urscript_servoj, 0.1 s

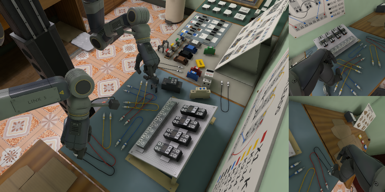R joints 42 83 -105 107 59 -104 128, 417 -237 120, -16 3 -99, 44 -90 -9, 7, tips 18 32 107, 18 63 107, 6 43 75, -10 41 66, -22 39 60. L joints 0 3 4 122 27 -92 -2, 399 110 129, -9 -34 -93, -97 26 0, 9, tips 18 -30 106, 18 -64 108, 6 -43 74, -10 -40 66, -22 -39 60. Torso joints 612. Base. Camera 746 -315 734, -37 46 -80, 82 58 -5
servoj([0.7377, 1.4459, -1.8376, 1.8673, 1.0260, -1.8072, 2.2324]) # right
rq_move(238) # right
set_thumb([0.018, 0.032, 0.107]) # right
set_index([0.018, 0.063, 0.107]) # right
set_middle([0.006, 0.043, 0.075]) # right
set_ring([-0.010, 0.041, 0.066]) # right
set_little([-0.022, 0.039, 0.060]) # right
servoj([-0.0016, 0.0538, 0.0655, 2.1291, 0.4762, -1.6086, -0.0404]) # left
rq_move(230) # left
set_thumb([0.018, -0.030, 0.106]) # left
set_index([0.018, -0.064, 0.108]) # left
set_middle([0.006, -0.043, 0.074]) # left
set_ring([-0.010, -0.040, 0.066]) # left
set_little([-0.022, -0.039, 0.060]) # left
set_torso([0.612])
set_base([0.000, 0.000, 0.0000])

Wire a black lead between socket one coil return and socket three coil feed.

servoj([0.6726, 1.4463, -1.9144, 1.7430, 1.0964, -1.8015, 2.3342]) # right
set_thumb([0.018, 0.031, 0.106]) # right
set_index([0.018, 0.063, 0.108]) # right
set_little([-0.021, 0.039, 0.060]) # right
servoj([-0.0014, 0.0500, 0.0658, 2.1261, 0.4769, -1.6034, -0.0433]) # left
set_thumb([0.018, -0.030, 0.107]) # left
set_index([0.018, -0.065, 0.108]) # left
set_middle([0.006, -0.044, 0.074]) # left
set_torso([0.613])
set_base([0.000, 0.000, -0.0001])
